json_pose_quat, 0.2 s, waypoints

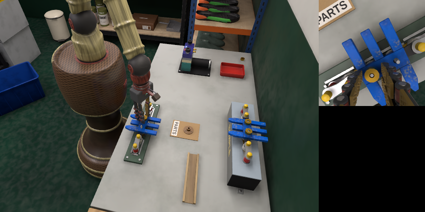R 388 -325 878, 1 0 -100, -51 -86 0, 34. Base. Camera 562 -970 1623, -11 69 -72, 99 16 0
{"arm": {"position": [0.388, -0.325, 0.878], "rotation": [0.001, -0.965, 0.263, -0.002], "gripper": 0.034}, "base": [0.000, 0.000, 0.000]}

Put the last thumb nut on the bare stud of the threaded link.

{"arm": {"position": [0.388, -0.326, 0.891]}}
